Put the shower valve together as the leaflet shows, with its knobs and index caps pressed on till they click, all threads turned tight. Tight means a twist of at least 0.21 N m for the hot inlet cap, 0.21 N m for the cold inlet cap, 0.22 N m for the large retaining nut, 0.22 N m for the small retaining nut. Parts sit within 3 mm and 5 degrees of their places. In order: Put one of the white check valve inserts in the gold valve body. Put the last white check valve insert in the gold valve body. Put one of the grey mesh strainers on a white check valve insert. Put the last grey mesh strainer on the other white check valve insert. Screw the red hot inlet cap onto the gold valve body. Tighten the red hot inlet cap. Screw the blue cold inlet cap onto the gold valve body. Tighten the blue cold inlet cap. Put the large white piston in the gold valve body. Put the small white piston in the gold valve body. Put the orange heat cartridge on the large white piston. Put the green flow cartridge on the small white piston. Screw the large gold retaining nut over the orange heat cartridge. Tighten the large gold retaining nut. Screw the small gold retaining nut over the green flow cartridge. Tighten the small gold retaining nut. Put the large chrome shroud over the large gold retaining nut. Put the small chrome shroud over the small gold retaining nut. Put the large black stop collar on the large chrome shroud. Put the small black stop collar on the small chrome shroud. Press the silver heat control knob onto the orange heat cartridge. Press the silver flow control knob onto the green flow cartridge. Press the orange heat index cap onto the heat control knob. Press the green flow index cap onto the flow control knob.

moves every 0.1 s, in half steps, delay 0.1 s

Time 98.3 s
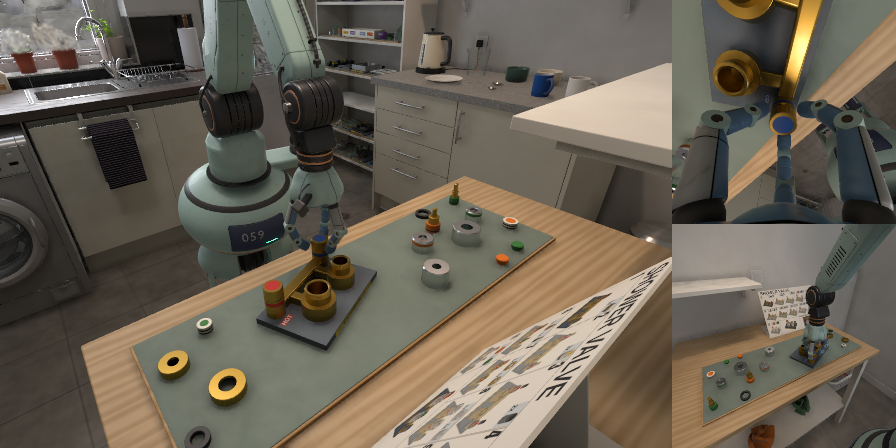C531 R493598402500600500428500569039t500471647i524513647m477514646e460470450

R500500500500474500500t500501500
R500500500500430500500
R500500500500402500500
R500500500500392500500
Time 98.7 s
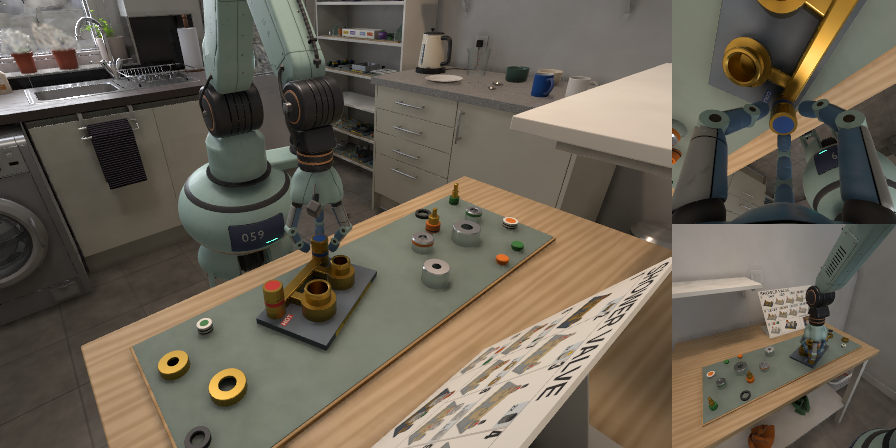C531 R493598402500600499409500540040t500472646i524514646m476514647e460470450

R500500500500390500500
R500500500500390500500
R500500500501392498500
R500500500501390498500
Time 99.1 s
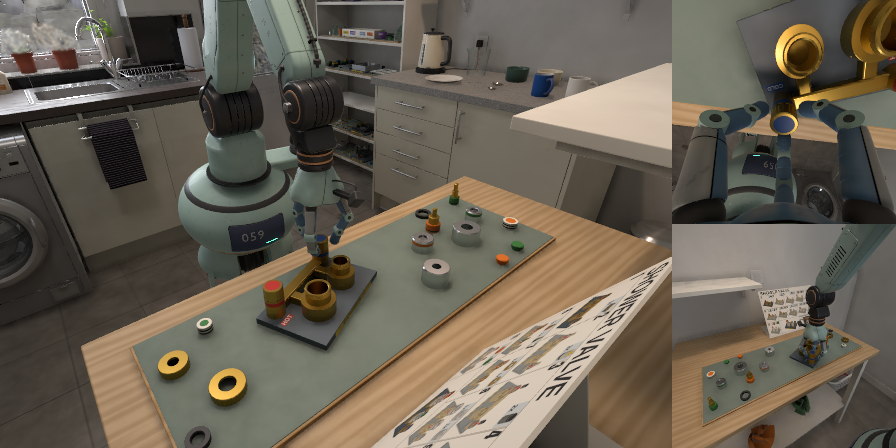C531 R493598402500600499409500460040t500472646i524514646m476514647e460470451

R500500500500392500500
R500500500500390500500
R500500500500390500500
R500500500500390500500
